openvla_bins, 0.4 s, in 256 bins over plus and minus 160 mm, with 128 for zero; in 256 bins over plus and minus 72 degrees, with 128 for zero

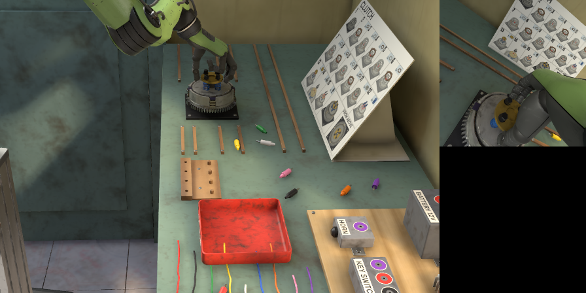R -20 -186 1667, -3 85 53, 100 3 2, 62, tips 15 7 125, 24 85 126, 6 84 125, -10 40 66. Base. Camera 814, 3 -85 -53

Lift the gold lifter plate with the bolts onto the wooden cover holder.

128 128 128 128 128 128 101 130 146 125 127 119 126 128 118 126 128 128 125 128 128 128
